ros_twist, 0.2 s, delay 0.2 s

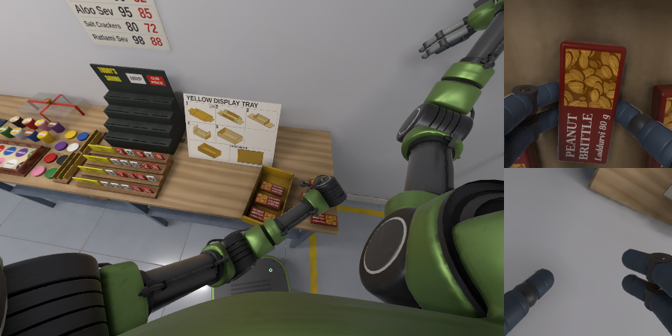R 643 -648 471, 37 25 -89, -29 95 14, 55, tips 0 -37 145, 12 36 146, -12 35 147. L 373 -310 19, 0 0 -100, 90 -43 0, 40, tips 0 28 145, 12 -29 147, -12 -29 146. Base. Camera 102 -13 769, 52 -6 -85, -12 -99 0

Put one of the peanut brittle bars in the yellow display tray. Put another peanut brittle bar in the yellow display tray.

right_twist: {linear: {x: 0.000, y: 0.000, z: 0.000}, angular: {x: 0.00, y: 0.00, z: 0.00}}
right_gripper: {position: 0.056}
right_thumb: {thumb_x: 0.000, thumb_y: 0.000, thumb_z: 0.000}
right_index: {index_x: 0.000, index_y: 0.000, index_z: 0.000}
right_middle: {middle_x: 0.000, middle_y: 0.000, middle_z: 0.000}
left_twist: {linear: {x: 0.005, y: 0.017, z: 0.187}, angular: {x: 0.00, y: 0.00, z: 0.00}}
left_gripper: {position: 0.025}
left_thumb: {thumb_x: 0.000, thumb_y: 0.000, thumb_z: 0.000}
left_index: {index_x: 0.000, index_y: 0.000, index_z: 0.000}
left_middle: {middle_x: 0.000, middle_y: 0.000, middle_z: 0.000}
cmd_vel: {linear: {x: 0.000, y: 0.000}, angular: {z: 0.00}}
